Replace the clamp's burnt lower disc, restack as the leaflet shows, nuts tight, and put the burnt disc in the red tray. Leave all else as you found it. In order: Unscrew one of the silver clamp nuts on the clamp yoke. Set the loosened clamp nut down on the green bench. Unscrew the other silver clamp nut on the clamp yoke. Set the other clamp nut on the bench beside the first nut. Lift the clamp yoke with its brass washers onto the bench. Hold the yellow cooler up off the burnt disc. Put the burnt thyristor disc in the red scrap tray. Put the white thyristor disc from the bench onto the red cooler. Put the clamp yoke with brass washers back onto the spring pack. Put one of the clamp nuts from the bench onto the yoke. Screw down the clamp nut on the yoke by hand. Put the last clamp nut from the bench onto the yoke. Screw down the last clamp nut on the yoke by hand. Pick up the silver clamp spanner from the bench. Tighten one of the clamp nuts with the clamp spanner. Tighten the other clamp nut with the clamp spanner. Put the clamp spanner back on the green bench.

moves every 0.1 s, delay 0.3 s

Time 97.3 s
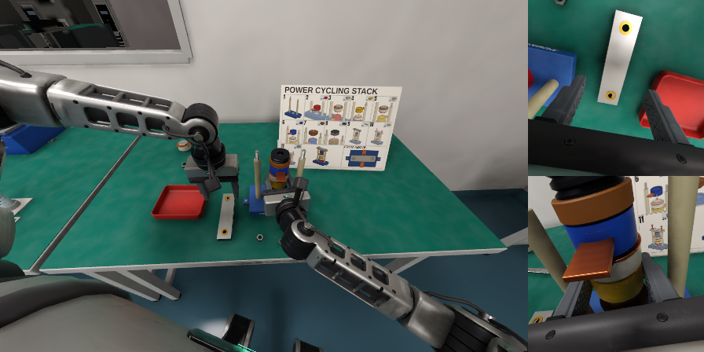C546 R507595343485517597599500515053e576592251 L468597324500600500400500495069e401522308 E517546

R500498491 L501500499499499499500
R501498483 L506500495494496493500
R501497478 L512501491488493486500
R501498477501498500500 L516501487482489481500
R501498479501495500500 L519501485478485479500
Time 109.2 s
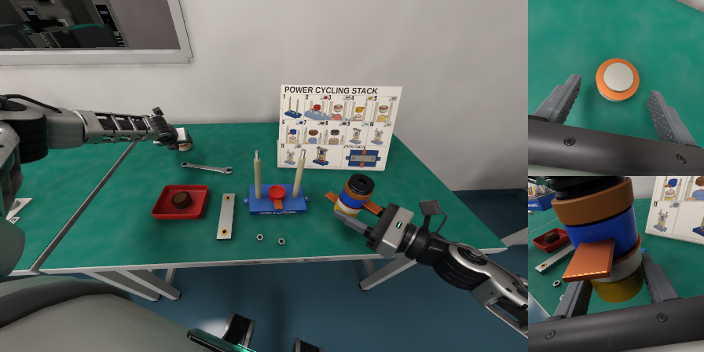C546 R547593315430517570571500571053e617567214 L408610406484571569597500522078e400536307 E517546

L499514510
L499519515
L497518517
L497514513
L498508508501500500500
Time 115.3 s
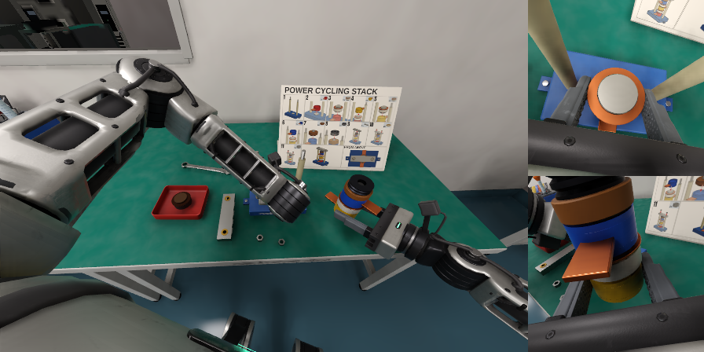C546 R547594315430517570571500571053e616568214 L508605339499571571600500502058e451528323 E517546

L500507499
L500505500
hold
hold
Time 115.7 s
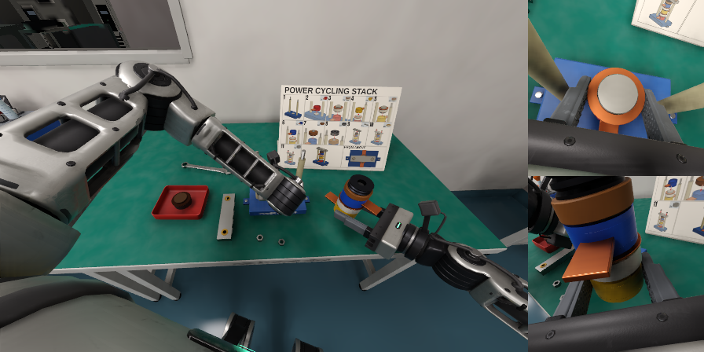C546 R546594315430517570571500571053e616568214 L508608342499571571600500501058e451530323 E517546

hold
L499501499500500500510
hold
hold
L500500500
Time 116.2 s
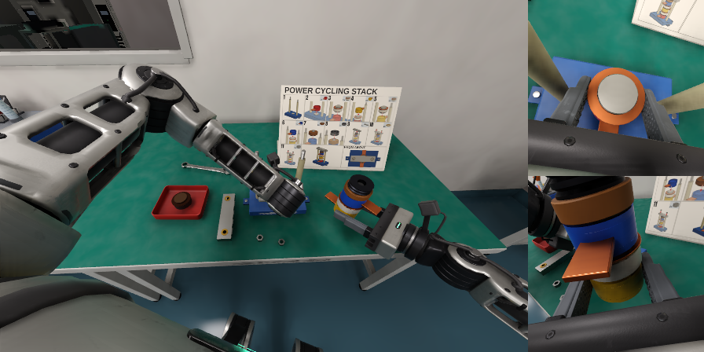C546 R547594315430517570571500571053e616568214 L507609342499570571600500501068e451531323 E517546

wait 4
L500497493
L500492482
L499488472e508493499
L496486465
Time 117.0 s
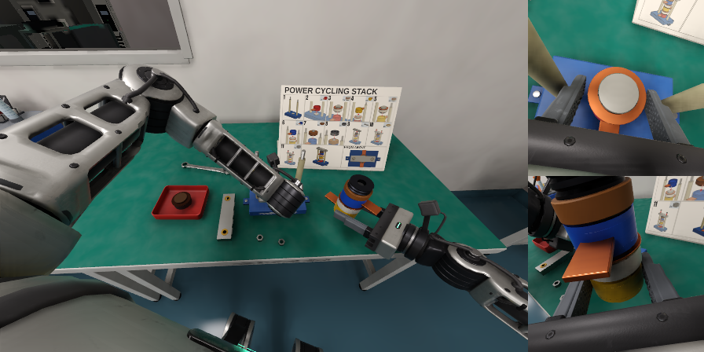C546 R546594315430517570571500571053e616568214 L507609342499570571600500501068e451531323 E517546

L491487465498491495500
L487491472494475486500
L482496478492463479497
L478498479493458477500e484515501
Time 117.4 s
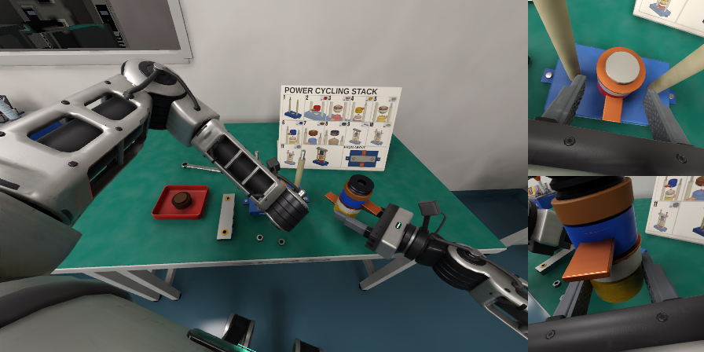C546 R546594315430517570571500571053e616568214 L506604329499571571600499502068e453530323 E517546

R498498500501501500500 L476498480494456477500e486501501
R494498501501502500500 L477498481494455478500e485494501
R487498502500503501500 L477497485495454478500e479496500
R478499503500505501500 L477497488496454479500e471503499
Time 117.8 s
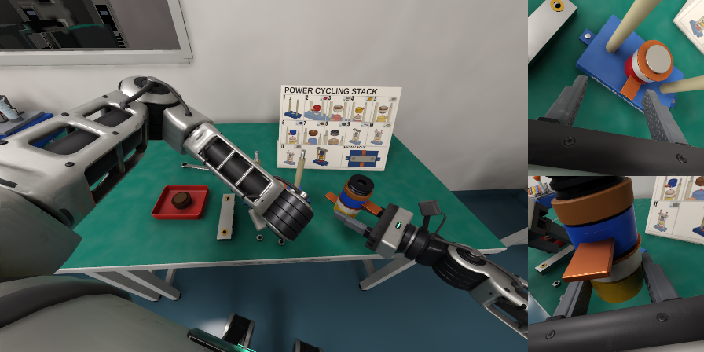C546 R547594315431517570571500570053e616568214 L498602319486580559580474554065e448534323 E517546

R471499505500507500500 L477498492497454480497
R466499506501509500500 L478498495497453481500
R464499506501509500500 L479498499497452482500
R462500505500509500500 L479498503497452482500
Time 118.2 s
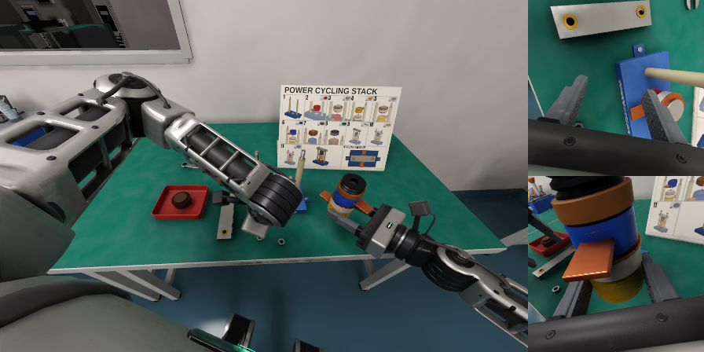C546 R540594316435517574575501566053e616569219 L489600313479589541518462591065e436535323 E517546

R463499505500509500500 L479497506496452483500e456502485
R463499505500510500500 L479497509496452484500
R466499508501511500500 L481496512496452486500
R470499511501512500500 L481497512494452486500
